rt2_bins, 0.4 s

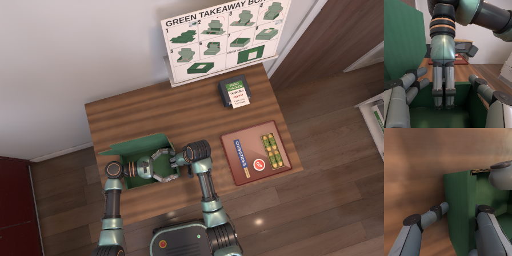R 583 -100 19, -5 38 -92, -1 92 38, 5, tips 0 -6 141, 12 16 147, -12 16 147. L 578 -84 92, -6 -98 -16, -100 6 2, 77, tips 0 49 146, 12 -48 147, -12 -44 147. Base. Camera 491 -146 1147, 21 -4 -98, -20 -98 0

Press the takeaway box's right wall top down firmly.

0 128 128 128 128 128 128 255 128 124 130 128 131 130 128 130 129 128 130 141 133 130 128 88 128 128 128 128 128 128 128 126 128 128 128 128
